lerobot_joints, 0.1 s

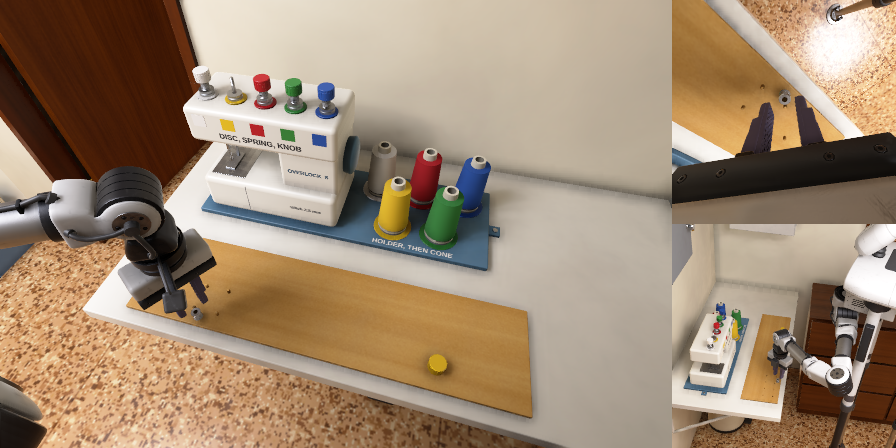R joints -110 84 109 143 -71 -84 69, 458 165 58, -1 0 -100, -97 25 1, 26. Torso joints 662. Base. Camera 342 -194 588, 54 37 -76, 55 -83 -1
{"j1.pos": -109.8, "j2.pos": 83.6, "j3.pos": 109.2, "j4.pos": 143.5, "j5.pos": -70.9, "j6.pos": -84.4, "j7.pos": 68.9, "grip.pos": 24, "t1.pos": 661.9, "forward.pos": 0.0, "left.pos": 0.0, "turn_left.pos": 0.0}

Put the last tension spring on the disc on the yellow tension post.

{"j1.pos": -109.8, "j2.pos": 83.2, "j3.pos": 110.3, "j4.pos": 142.9, "j5.pos": -69.8, "j6.pos": -83.9, "j7.pos": 69.2, "grip.pos": 24, "t1.pos": 661.8, "forward.pos": -0.1, "left.pos": -0.1, "turn_left.pos": 0.0}
